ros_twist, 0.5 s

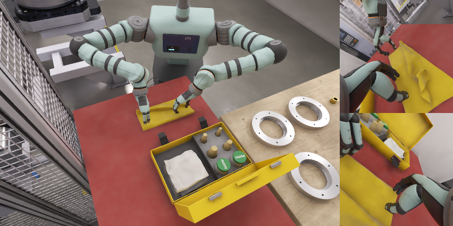R 515 -143 38, 0 0 -100, 98 22 0, 34, tips 13 16 104, 18 62 105, 3 63 105. L 456 18 41, 0 0 -100, -52 85 0, 40, tips 13 -13 105, 18 -66 106, 3 -66 106. Base. Camera 1039 -32 792, -59 0 -81, -5 100 3

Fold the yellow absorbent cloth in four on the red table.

right_twist: {linear: {x: 0.000, y: 0.002, z: -0.046}, angular: {x: 0.00, y: 0.00, z: 0.00}}
right_gripper: {position: 0.034}
right_thumb: {thumb_x: 0.000, thumb_y: 0.000, thumb_z: 0.000}
right_index: {index_x: 0.000, index_y: 0.000, index_z: 0.000}
right_middle: {middle_x: 0.000, middle_y: 0.000, middle_z: 0.000}
left_twist: {linear: {x: 0.002, y: 0.001, z: -0.043}, angular: {x: 0.01, y: 0.00, z: -0.04}}
left_gripper: {position: 0.040}
left_thumb: {thumb_x: 0.000, thumb_y: 0.000, thumb_z: 0.000}
left_index: {index_x: 0.000, index_y: 0.000, index_z: 0.000}
left_middle: {middle_x: 0.000, middle_y: 0.000, middle_z: 0.000}
cmd_vel: {linear: {x: 0.000, y: 0.000}, angular: {z: 0.000}}
